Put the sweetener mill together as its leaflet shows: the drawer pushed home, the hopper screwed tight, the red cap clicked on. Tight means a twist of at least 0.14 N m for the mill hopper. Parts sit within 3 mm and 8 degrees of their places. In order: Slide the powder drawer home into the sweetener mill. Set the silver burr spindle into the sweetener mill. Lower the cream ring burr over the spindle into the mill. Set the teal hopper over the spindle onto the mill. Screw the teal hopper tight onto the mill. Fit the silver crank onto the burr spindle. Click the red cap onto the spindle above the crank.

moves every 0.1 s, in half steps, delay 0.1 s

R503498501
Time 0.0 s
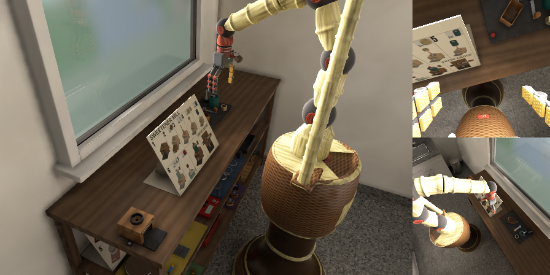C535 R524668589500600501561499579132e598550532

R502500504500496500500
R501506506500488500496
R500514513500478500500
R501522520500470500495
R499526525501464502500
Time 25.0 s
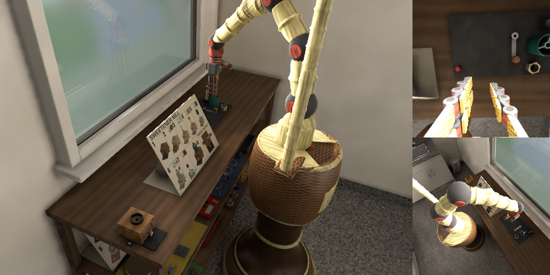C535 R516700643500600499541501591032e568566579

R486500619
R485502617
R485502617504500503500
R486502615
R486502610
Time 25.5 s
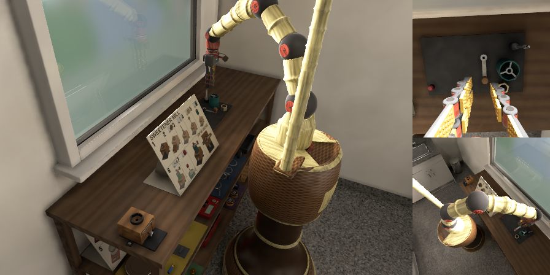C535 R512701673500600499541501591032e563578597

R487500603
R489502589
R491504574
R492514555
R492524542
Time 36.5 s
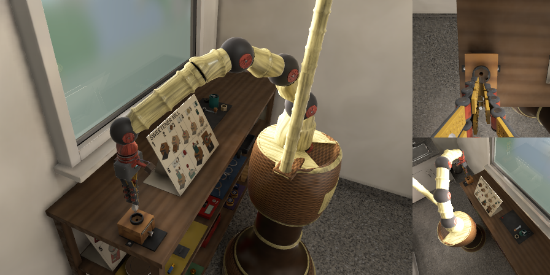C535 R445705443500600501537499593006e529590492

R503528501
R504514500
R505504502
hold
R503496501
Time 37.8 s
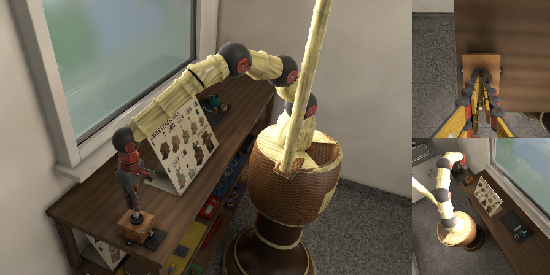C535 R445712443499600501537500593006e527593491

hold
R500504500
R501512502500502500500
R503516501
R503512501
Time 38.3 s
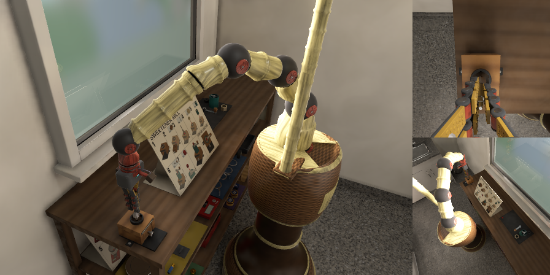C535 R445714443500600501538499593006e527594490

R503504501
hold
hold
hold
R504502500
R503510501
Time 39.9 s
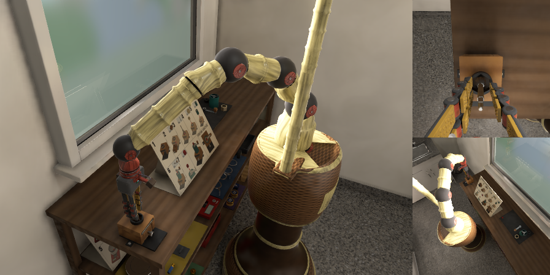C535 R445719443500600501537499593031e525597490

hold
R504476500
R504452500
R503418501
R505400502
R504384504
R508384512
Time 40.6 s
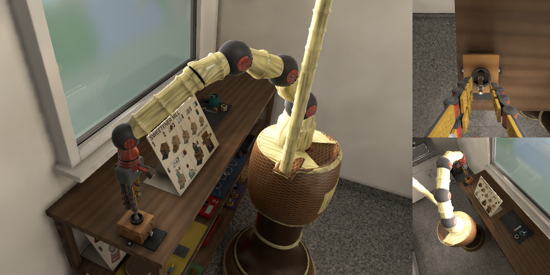C535 R445703443499600500537500593031e530588492

R516390532500502500500
R527404554500502500503
R538430579500502500500
R546458595500504500500
R551486604
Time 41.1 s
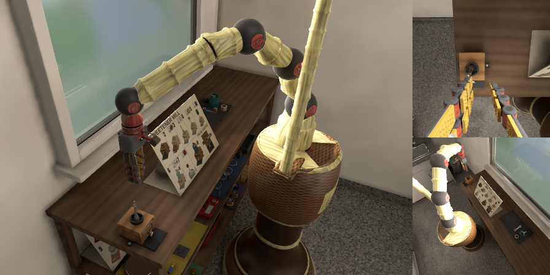C535 R449681453499600500538501592031e539575501

R553498605501504497504
R553506605
R551508606502504499500
R551508606
R551506606502504499500
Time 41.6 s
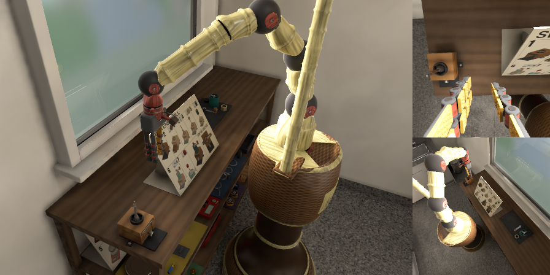C535 R463682482499600499541501591036e553563517

R551504606
R551506606502504499504
R551508606
R551506606502504499505
R551506606e528482533
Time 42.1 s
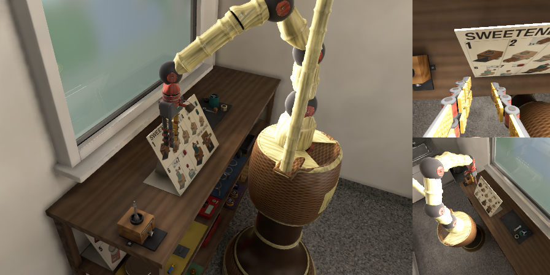C535 R474684507499600499544501590036e562558526

R552506606502504499503
R551506606503504501500
R551508606
R551506606504504498500
R551506604504504498503
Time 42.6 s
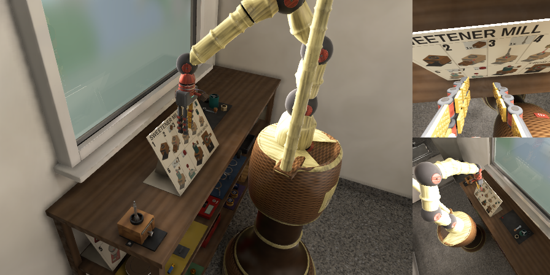C535 R487686533499600499546501589042e572554535

R549506605502504499500
R550506607
R552506608502504499500
R551508606504504498503
R551508606504504500500
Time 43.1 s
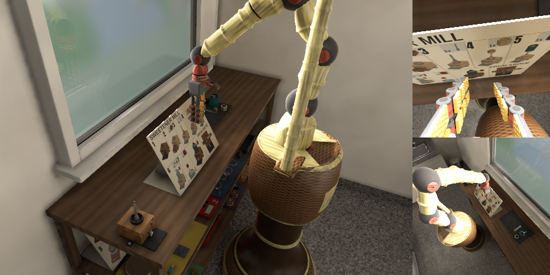C535 R500689563500600499550501587046e580553542

R550506607
R550504607502504499500
R550506607502504499503
R550508607
R550508607504502500500
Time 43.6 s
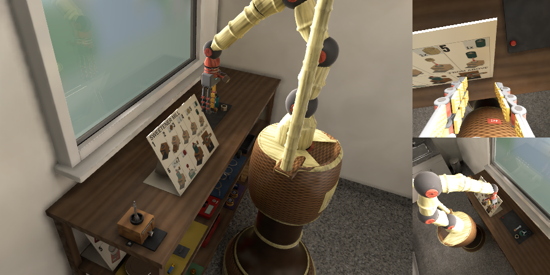C535 R513691589499600499552501585051e581554549

R548508608504504498500
R546510609504504498500
R543516611502504499500
R538520611502504499503
R536526612504504498500
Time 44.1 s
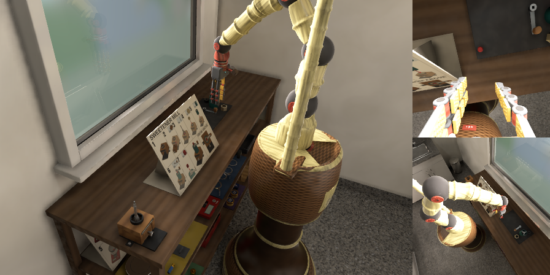C535 R523694614499600499554501584051e580556558

R533530609504504498500
R528536609
R524540609503504501500
R521544608
R517546605504504500500
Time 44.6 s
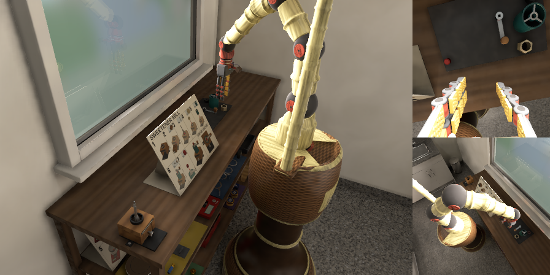C535 R531704644500600499557501582054e575566581

R514548603504504498500
R511546597
R508542588503502501500
R508540574503502501500
R507542557
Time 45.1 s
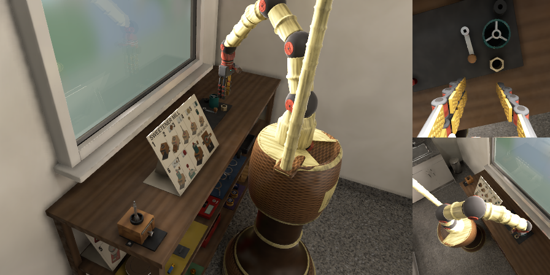C535 R535716668500600499559501581054e572579599

R504546543
R502546526504502500500
R502542513
R499528503
R499514498
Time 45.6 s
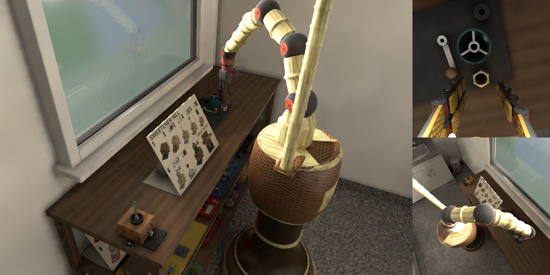C535 R536727676500600500560500580054e570586606

R499504498
R499500498500500500500
hold
hold
hold
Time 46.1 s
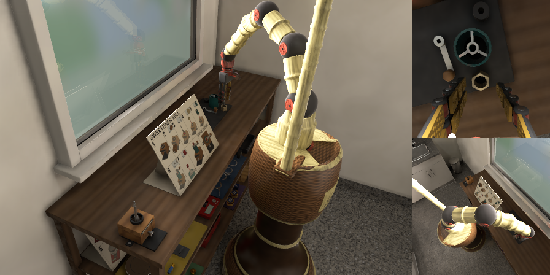C535 R535730677500600500560500580054e569588607

hold
hold
R499496494
hold
R499496494
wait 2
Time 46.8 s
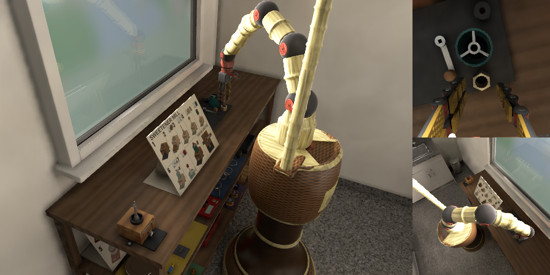C535 R535730676500600500560500580054e569587607

hold
R499508498
R499520498
R501534497
R502536499
R501532497
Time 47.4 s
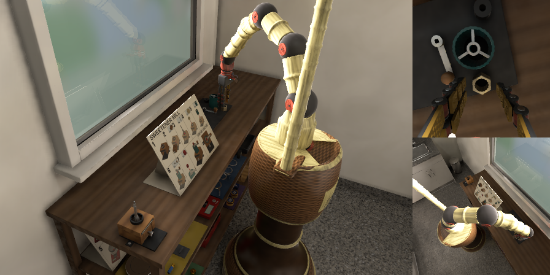C535 R535735676500600500560500580054e568590609

R499522498
R500510496
hold
R501496497
R501496497500500500471
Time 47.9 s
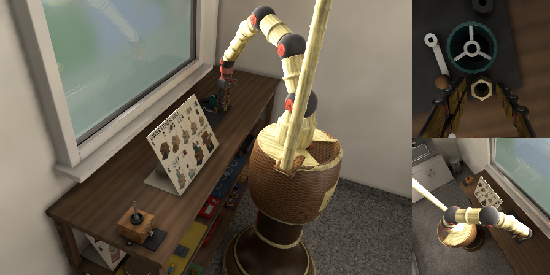C535 R535739676500600500560500580054e567593611

hold
hold
hold
hold
hold
hold
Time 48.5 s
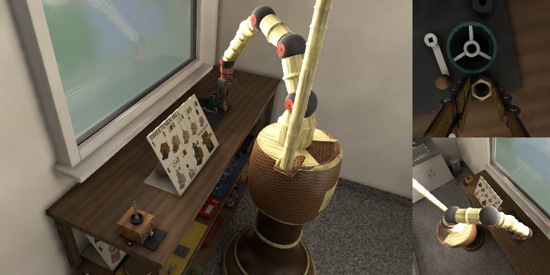C535 R535740676500600500560500580036e567593611

hold
hold
hold
R501486497
R501472497
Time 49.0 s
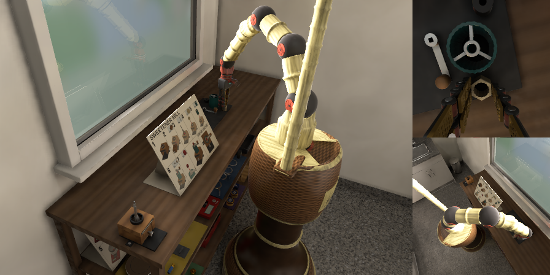C535 R535739676500600500560500580035e567593611

R499458498
R501452497
R500456500
R501466497
R501482497
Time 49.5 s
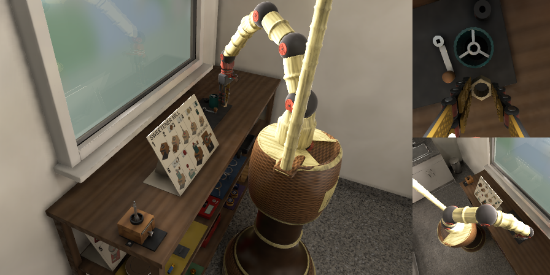C535 R535730676500600500560500580035e569588607

R499490498
hold
hold
hold
R503488479500496500500
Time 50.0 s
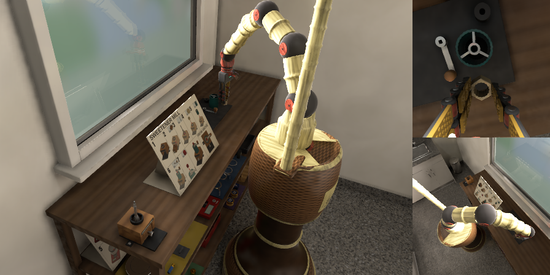C535 R535729676500600500560500580035e569587607

R504478455500494500500
R507464425502490499500
R508454406500486500500
R506452392500484500500
R502452389498484501500
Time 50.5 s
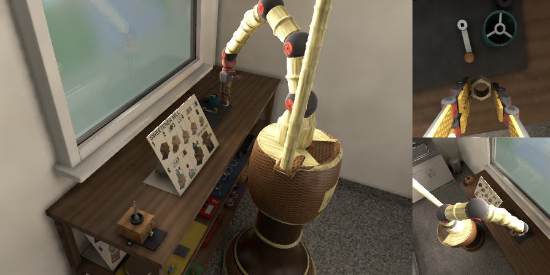C535 R536722661500600501553499585035e571579597

R497456387497484499500
R494458386497482499500
R489460385497482499500
R486460384497482499500
R482462384497482499500
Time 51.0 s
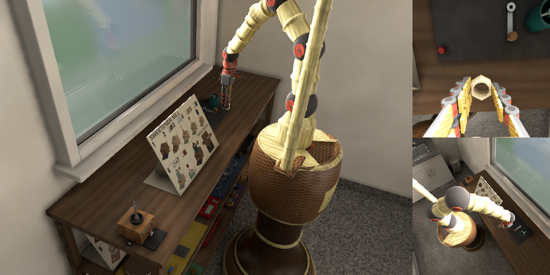C535 R535712633500600502540498591035e575565577

R478466386497482499500
R474470387496482502500
R470472387496482502500
R465474387496482500500
R463476387497482499500
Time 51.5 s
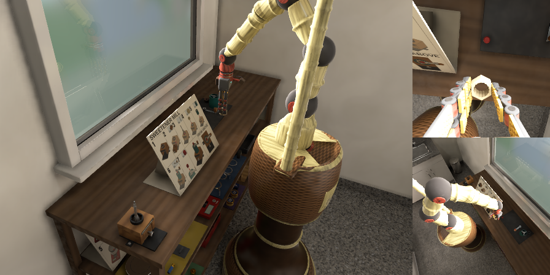C535 R528705604500600502526498597035e580558558

R459480388496484500500
R456482390496484502500
R452484392496482502500
R449484394496482502500
R447486395496484502500
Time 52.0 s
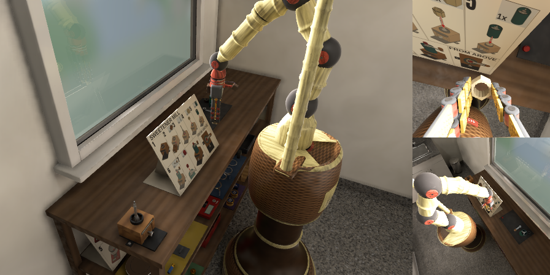C535 R517701576500600502511498599035e582555546

R445488396496484502500
R445488396496482500500
R442488395496482500500
R444488394498484501500
R444490394498484501500
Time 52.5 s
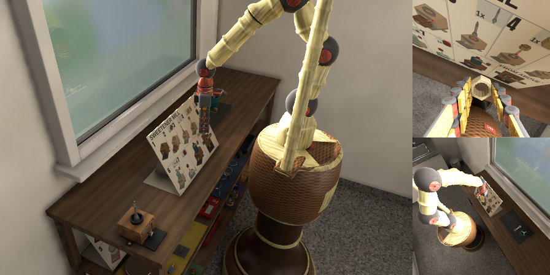C535 R502698550500600501497499600035e577555539

R444488394496484502500
R445488396496482502500
R444488394496482502500
R444488394498484501500
R444488394497484499500
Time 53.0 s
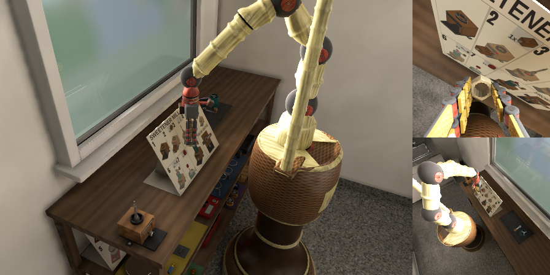C535 R488696523500600501482499598035e568557532

R444488394497484499500
R444488394496482502500
R444488394496482502500
R444488394496484502500
R443488392498484501500
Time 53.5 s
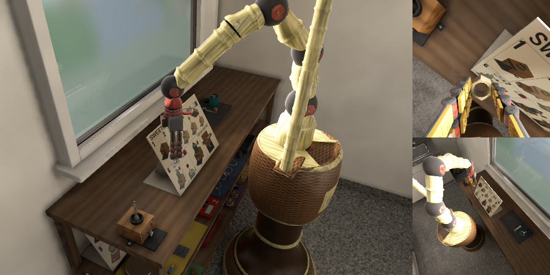C535 R474694497500600501468500595035e557561522

R444490394498484501500
R444488394498484501500
R445488396496484502500
R447488395496482502500
R449488398498484501500
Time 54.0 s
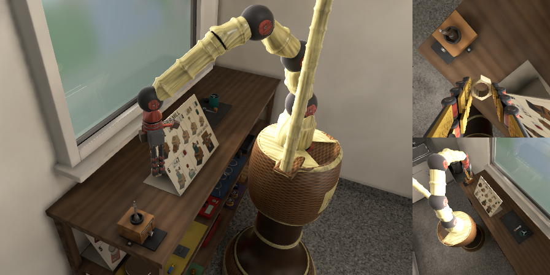C535 R459692470501600500455500589035e545570509

R450490402499484503500
R456494413499486503500
R463500427498488501500
R472512445498492501500
R478528457498494501500
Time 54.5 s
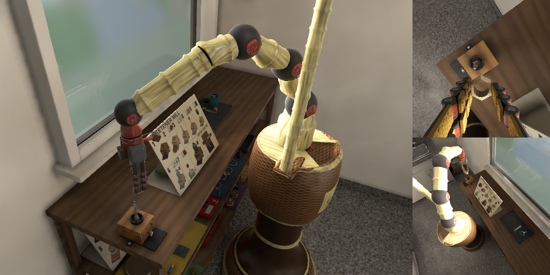C535 R447692448501600501444500583035e534581497

R488550472498494501500
R495566485
R500578496
R502576499
R503562501499500503500
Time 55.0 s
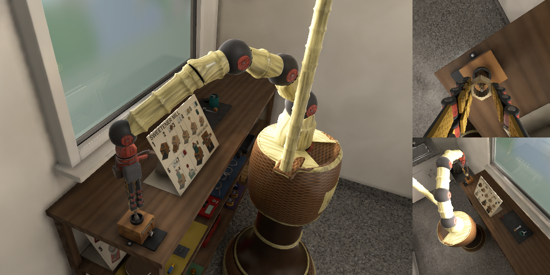C535 R444707443501600500442501581035e527591491

R505548502
R503528501
R503516501
hold
hold
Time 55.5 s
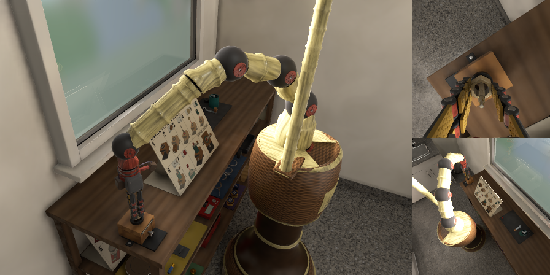C535 R444718443500600500442500581035e525596490

hold
hold
hold
R505496502
R506496504
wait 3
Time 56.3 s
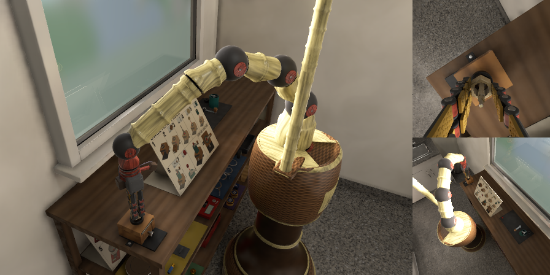C535 R445718443500600500442500581035e525596490

R503504501
R504512503
R504516503
R503512501
R504504500
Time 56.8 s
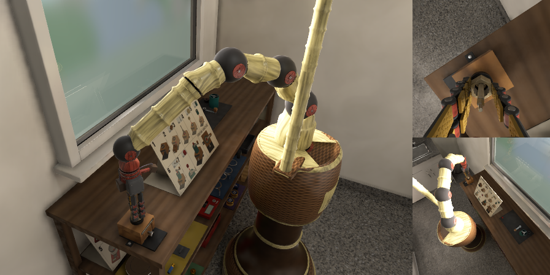C535 R445721443500600500442500581035e524598490

hold
hold
R503496501
hold
hold
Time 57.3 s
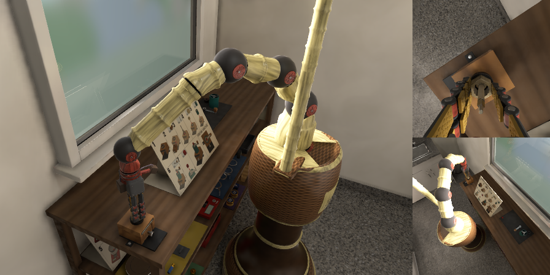C535 R445721443500600500442500581035e524598489

R503502501
R503510501500500500515
hold
R503502501
hold
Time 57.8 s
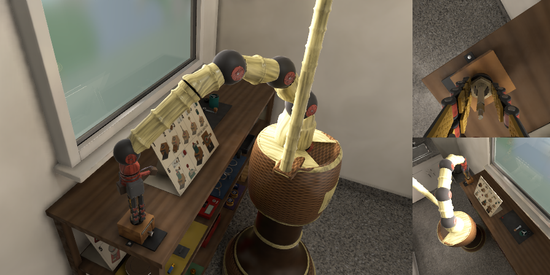C535 R445723443500600500442500581037e524599489

hold
hold
hold
hold
R503474501
R503450501
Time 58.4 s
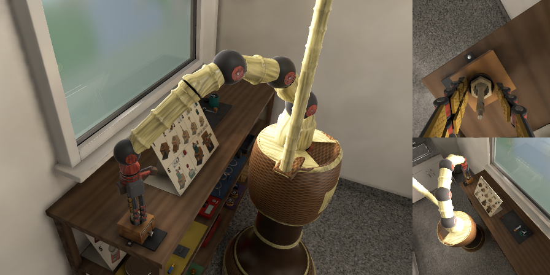C535 R445723443500600500442500581050e524598489

R503414501
R510398506
R521396528500498500500
R534412554502494499503
R550442582502492499500
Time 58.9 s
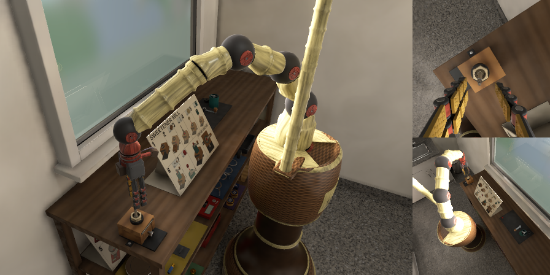C535 R448701448500600500440500580050e532584495

R560470595502490499505
R567490605501490497500
R564492604502490499507
R564492604502490499500
R566492603502488499500
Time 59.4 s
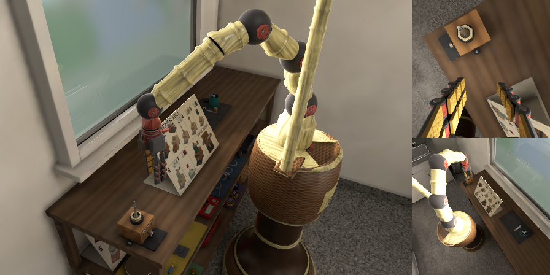C535 R461697471499600500434500575057e542572507

R566490603502488499500
R566490603502490499504
R564490604502490499500
R564492604502490499503
R564492604502490499500
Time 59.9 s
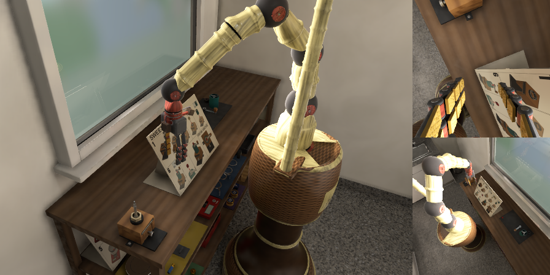C535 R477695497499600500427500569062e557562520

R564492604502490499500
R564492604502490499500
R564490604502488499504
R564490604502488499500
R566492603502490499503
